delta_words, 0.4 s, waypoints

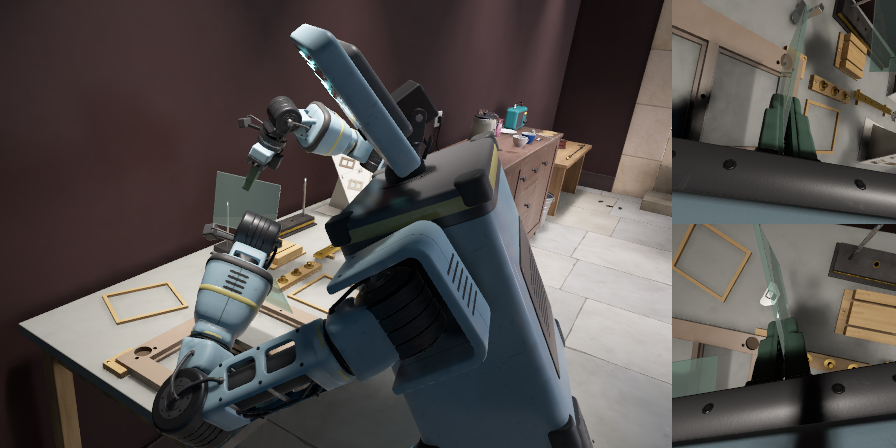R -193 424 1309, -42 90 9, 19 -1 98, 4. L -155 519 1024, -21 69 70, 47 -55 69, 4. Base. Camera 707, 3 37 93, 100 -8 0

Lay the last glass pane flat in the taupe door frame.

R up 1 near 4 cw 1 close 4 L right 25 down 54 away 37 tipaway 2 close 4 B500500500
